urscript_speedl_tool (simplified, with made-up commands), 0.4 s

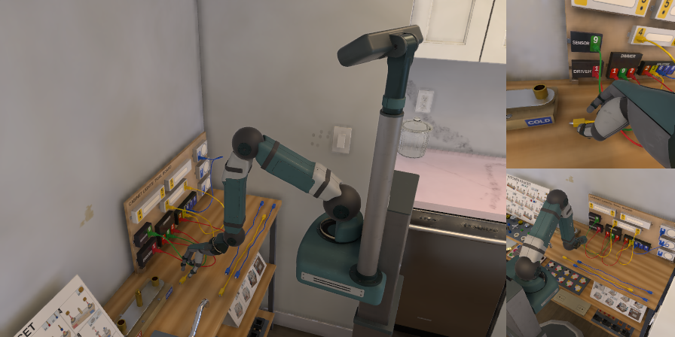R -237 1048 1199, -44 82 -37, -64 -1 77, 16, tips 15 26 124, 15 69 125, 6 44 74. Camera 1940, 0 47 89, 100 0 0

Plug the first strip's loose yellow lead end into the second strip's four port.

speedl(in_tool([0.003, 0.005, 0.036, 0.01, 0.00, -0.02]), a=5)
rq_move(229)
set_thumb([0.002, 0.012, -0.003])
set_index([0.002, -0.012, -0.003])
set_middle([0.000, 0.000, -0.003])
